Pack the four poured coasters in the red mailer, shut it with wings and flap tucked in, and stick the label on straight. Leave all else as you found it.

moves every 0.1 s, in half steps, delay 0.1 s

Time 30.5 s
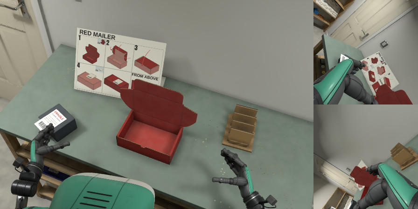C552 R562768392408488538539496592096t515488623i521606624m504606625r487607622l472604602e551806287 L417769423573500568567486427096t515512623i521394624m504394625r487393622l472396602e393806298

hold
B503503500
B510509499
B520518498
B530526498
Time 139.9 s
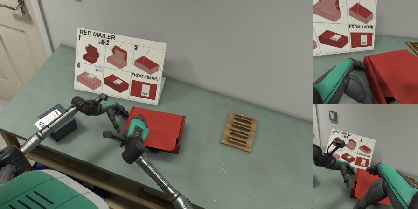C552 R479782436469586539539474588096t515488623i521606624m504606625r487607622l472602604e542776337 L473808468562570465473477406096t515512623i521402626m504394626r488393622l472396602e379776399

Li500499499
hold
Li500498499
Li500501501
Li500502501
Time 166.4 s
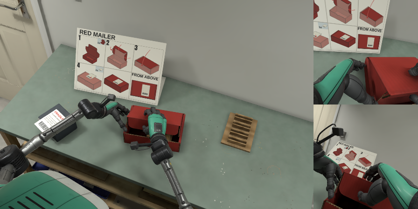C552 R496791455467571562514438577041t517519624i521575625m504576625r488572622l472573609e540786329 L476806469565573480498476403096t515513623i521394624m504394626r488393622l472396602e379776399

R501522501492500503500m500501500 L500508500
R501526499490500502500t498498500 L499502501
R500526492492500500500t497500500 L496492502t494493501
R498524487490500502500 L490484502t495495500
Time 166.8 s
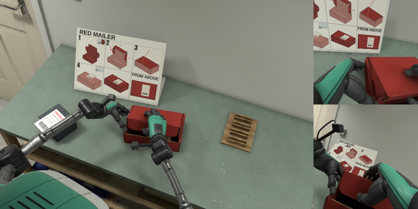C552 R496794455466573559514442580047t516515625i521577626m504577625r488578622l472580609e541786329 L476806469565573480498476403096t514511623i521394624m504394626r488393622l472396602e379776399

R498520485486502503500e511490497 L486480501
R498518485479502505500t498504499e516480504 L484480499t502502500
R498516485473500505500t499505499e513476509 L483482498t505505500
R498518487469500504500t501502499m500498500e511474515 L487490499t505505500
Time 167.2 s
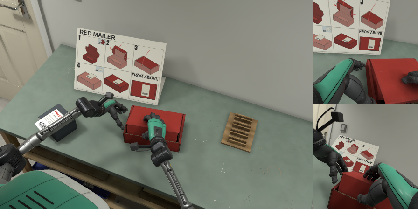C552 R495797451465578552516450585049t514514625i521577626m504579625r488581622l472580609e543784329 L474802469565574481498477403096t510507623i521394624m504394626r488393622l472396602e377774399

R498512493468500506500t501500500r499496499
R500512497471500506500r499495499
R501512499476500505500r500495499 L500500500
R501510499483500504500r500495499
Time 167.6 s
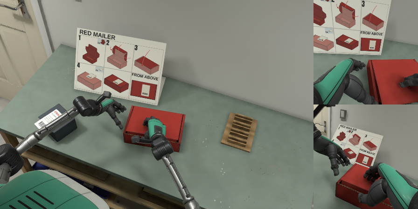C552 R495801449462586532517472595046t514516624i521577626m504577625r487579621l472580609e544778334 L472801469565574481498477403096t515512623i521394624m504394626r488393622l472396602e375774399

R499510499489500503500
hold
Rr500497500
R500502500
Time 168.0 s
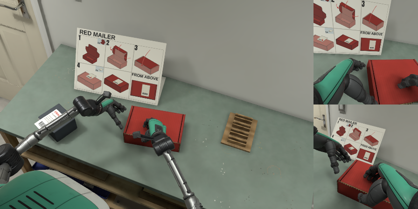C552 R495803449460588527517479596046t514516624i521577626m504577625r488577621l472580609e544777335 L472801469565574481498477403096t515512623i521394624m504394626r488393622l472396602e375774399

Rr500497501
Lt500497501m500501500r500501500
R499488499r500498501 L496492499t500490501i500506501m500506499r500506500l500504502
R497468494 L490478496t500485501i500511501m500512500r500512500l501509504
R498450493r500501500 L474460490t500487501i500512501m500512500r500511500
R498444493r500502500 L455442484t500489500i500512500m500512500r500511500
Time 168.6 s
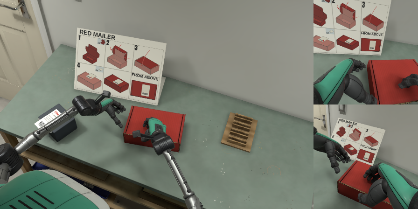C552 R494800448460588527517479596046t514516624i521577626m504577625r488575622l472580609e544777335 L471799468565574481498477403087t515502625i521401626m504400625r488400622l472401605e374773399

R497456494r500502500 L447444481t500489500i500511500m499512500r500511500l500506503e449474494
L451456485t500490500i500511500m499512500r500511500l500510503
R500496500r500501500 L468476490t500490500i500511500m500512500r500511500l500515502
L487490496t500491500i500511500m500512500r500512500l500514501
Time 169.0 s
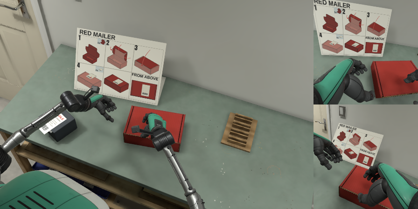C552 R494792447460588527517479596046t514516624i521577626m504577625r488577622l472580609e545774336 L460788465565574482498478402055t515487625i521418626m504418625r488416622l473413609e363769397

Lt500491500i500510500m500510500r500512500l500511500
Lt500498500i500506500m500505500r500505500l500504500
Lt500497500i500503500m500503500r500504500l500504500
Lt500497499i500503499
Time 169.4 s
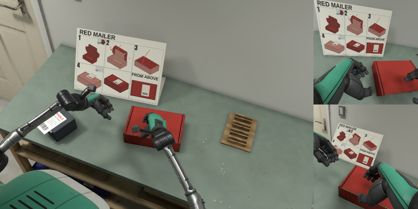C552 R494792447460588527517479596046t514516624i521577626m504577625r487578622l472580609e545774336 L460787465565574481498477403035t515479625i521429626m504429625r488428622l473425609e363769397

Lt501491498i500505499m500503499
R499498499 Lt500499500i501500500m500501500
Li500498500
hold
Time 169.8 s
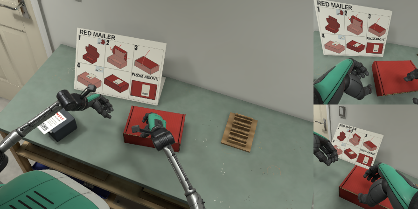C552 R494792447460588527517479596046t514516624i521577626m504577625r487578622l472580609e545774336 L460787465565574481498477403030t515475624i521431625m504430625r488429622l472427610e363769397

Lm500499500
hold
B500499500
B504494503
R501500499 B511485509
B519475515
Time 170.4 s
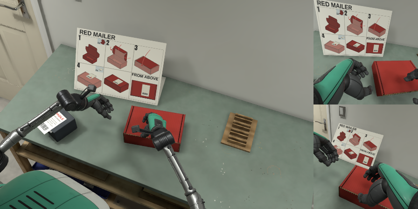C552 R494791447460588527517479596046t514516624i521577626m504577625r487578622l472580609e546774336 L460787465565574482498478403032t515477625i521430625m504429625r488429622l472427610e364769397

R510504504499500501500 B526467520
R509504502 B531460523
B534456526
B536455528
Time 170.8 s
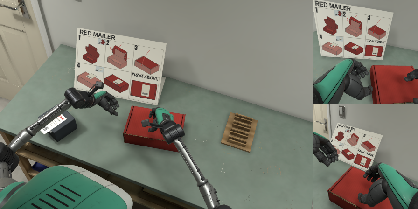C552 R504792456459588524511479597046t514516624i521577626m504577625r487578622l472580609e565774350 L469788471566574486504477403032t515477625i521430625m504429625r488429622l472427610e379769397

B535456527
B532459525
B528464521
B522472517
